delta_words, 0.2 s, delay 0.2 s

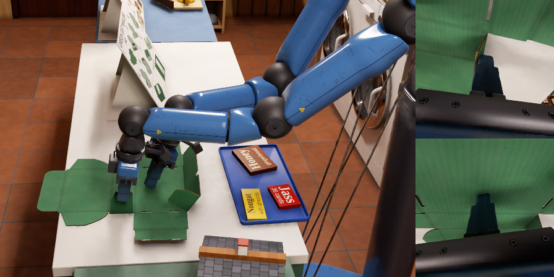R -119 999 1428, -32 94 -12, 35 0 -94, 0. L -178 957 1305, -15 99 5, 7 6 -100, 0. Base. Camera 1017, 2 51 86, 100 -3 0

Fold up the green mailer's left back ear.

R right 3 down 13 away 1 tipright 1 L left 4 down 17 away 33 tipaway 11 tipleft 2 B500500500
